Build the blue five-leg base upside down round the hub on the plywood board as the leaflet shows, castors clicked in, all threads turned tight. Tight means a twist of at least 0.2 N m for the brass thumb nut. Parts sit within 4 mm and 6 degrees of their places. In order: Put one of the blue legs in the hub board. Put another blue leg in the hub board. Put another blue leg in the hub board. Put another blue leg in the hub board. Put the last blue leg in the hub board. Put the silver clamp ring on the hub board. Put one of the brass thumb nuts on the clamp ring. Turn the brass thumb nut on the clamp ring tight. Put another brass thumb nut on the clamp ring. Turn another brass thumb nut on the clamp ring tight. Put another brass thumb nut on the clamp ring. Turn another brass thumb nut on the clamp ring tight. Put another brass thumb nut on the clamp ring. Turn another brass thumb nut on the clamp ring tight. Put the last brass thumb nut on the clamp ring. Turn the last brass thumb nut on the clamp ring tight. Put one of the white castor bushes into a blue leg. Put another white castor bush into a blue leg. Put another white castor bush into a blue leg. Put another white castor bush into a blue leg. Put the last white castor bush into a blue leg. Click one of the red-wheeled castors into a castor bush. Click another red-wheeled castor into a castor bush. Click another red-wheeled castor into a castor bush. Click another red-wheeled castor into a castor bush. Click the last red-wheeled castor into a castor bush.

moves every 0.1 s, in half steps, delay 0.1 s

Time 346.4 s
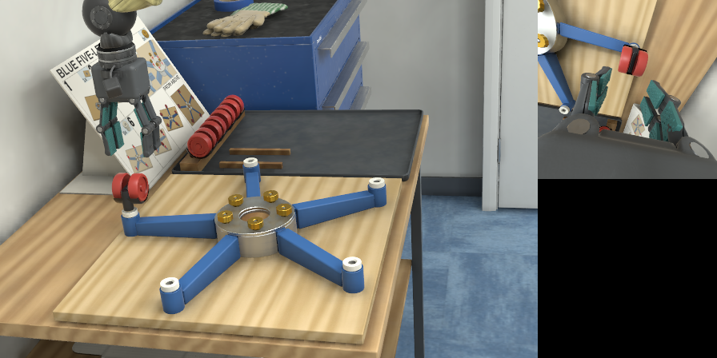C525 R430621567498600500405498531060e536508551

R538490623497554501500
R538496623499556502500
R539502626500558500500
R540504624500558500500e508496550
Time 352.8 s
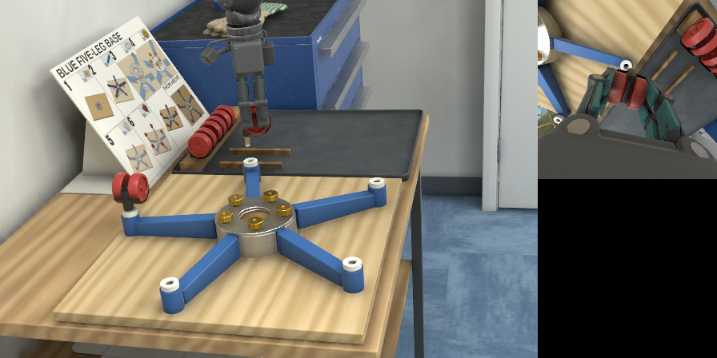C525 R481626594500600501495499600048e552484547

Re495504504
hold
R501498498
hold
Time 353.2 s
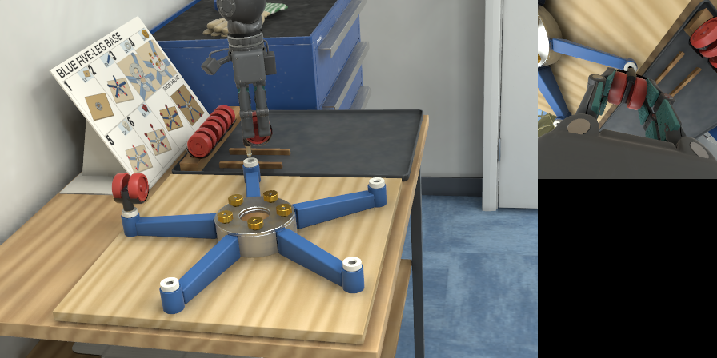C525 R482629593500600500495500600048e551485548

hold
hold
R500500500498500499500
R501502503494500498500
R501506503494500498500
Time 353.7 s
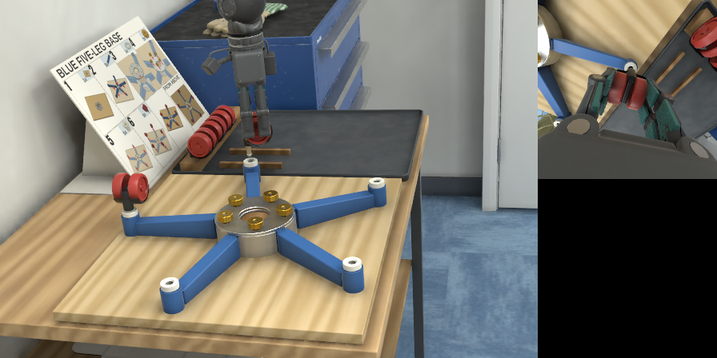C525 R482629593500600500495500600048e551485548

R501508503
R500510500
R499510497
R498510499
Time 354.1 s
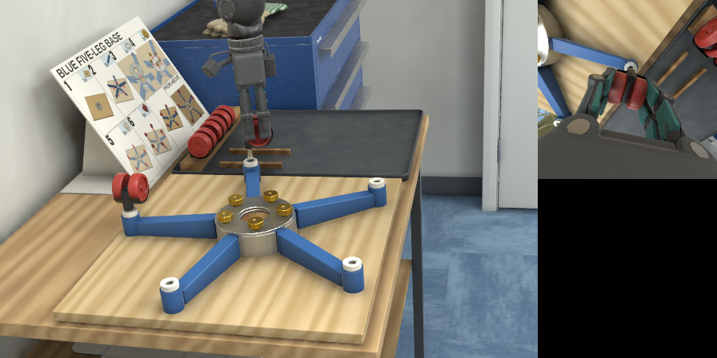C525 R482631593501600497495503600048e550486551

R500510500
R502508501
R502508501
R502508501
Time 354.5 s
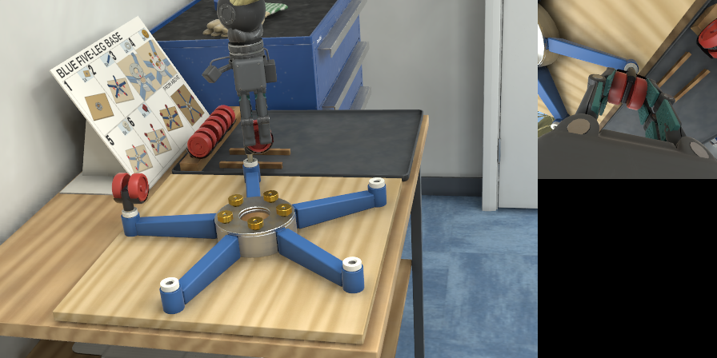C525 R482634593501600497495503600048e549487552

R501510503
R499510502
R500508500
R501508498
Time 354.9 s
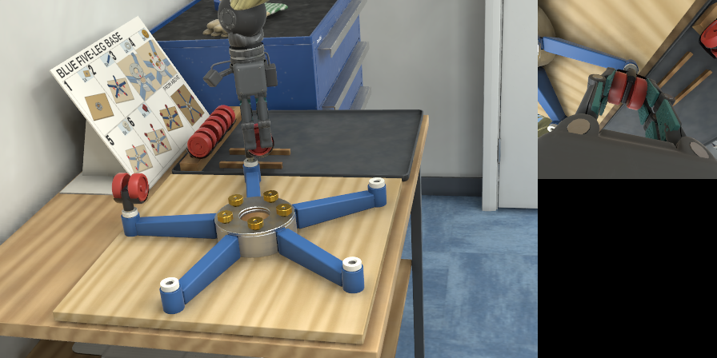C525 R482636594501600497495503600048e548488553

R501508498
R500510500
R500514500
R500518500
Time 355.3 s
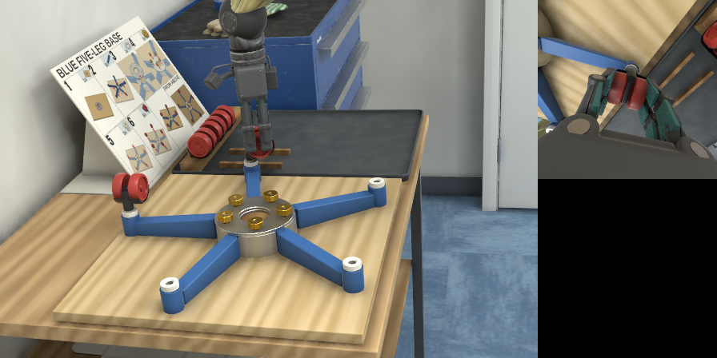C525 R482637594500600497495503600048e548489553

R500522500
R498500499
hold
hold
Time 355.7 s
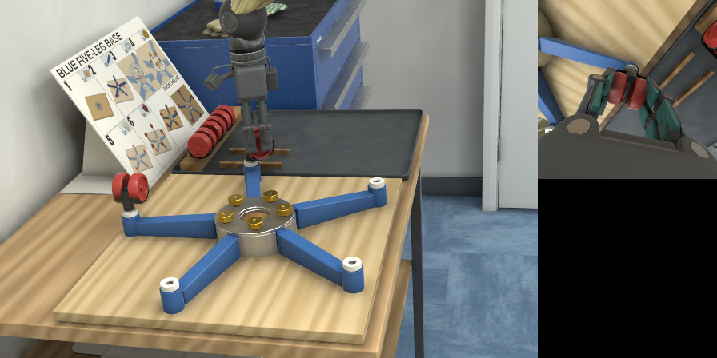C525 R482637594501600497495503600048e548489553

hold
hold
hold
R502498501
R502494501
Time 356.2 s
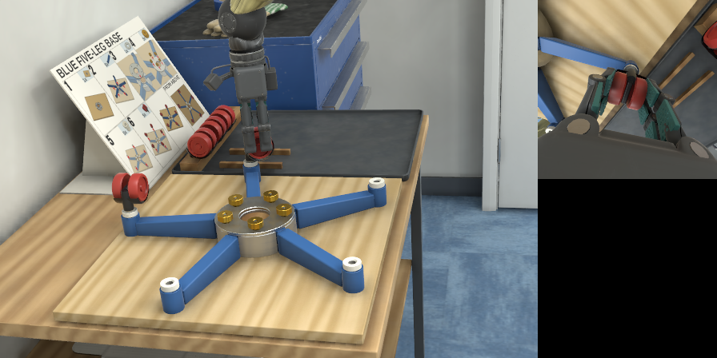C525 R482637594501600497495503600048e548489553

hold
hold
hold
hold
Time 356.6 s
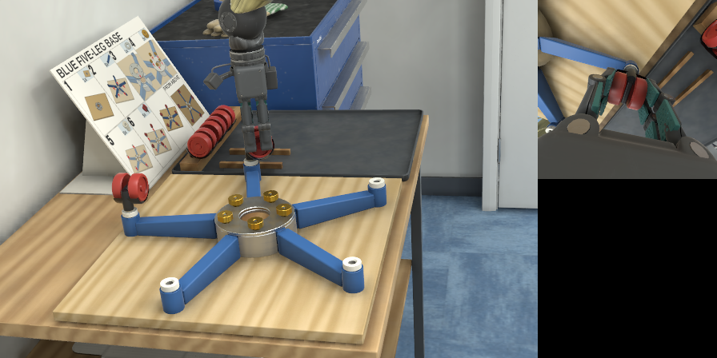C525 R482637594501600498496502600048e548489552

hold
R501500498
R501502498
hold
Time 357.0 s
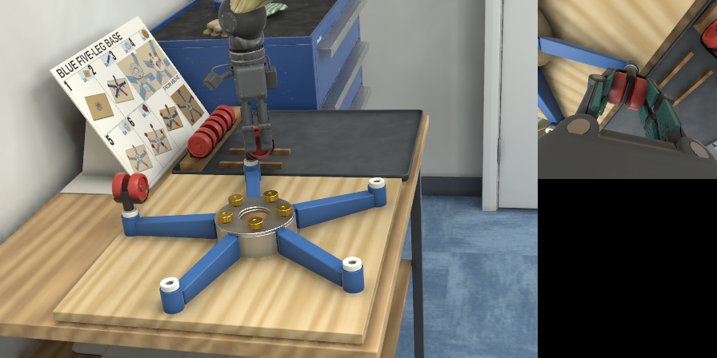C525 R482637594501600498496502600048e548489552

R500500500
hold
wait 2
R500500500500500500511
hold
